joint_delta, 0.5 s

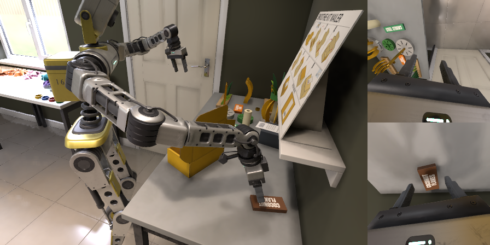R joints 72 51 -84 61 75 -59 26, 592 -427 895, 33 -7 -94, 21 98 0, 78. L joints 82 63 -61 119 82 -105 97, 421 280 1116, 27 6 -96, -69 71 -15, 60. Torso joints 468. Base. Camera 273 -894 1407, 13 87 -47, 99 -13 2

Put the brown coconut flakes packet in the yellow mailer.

R498496502492499506501500 B500500500
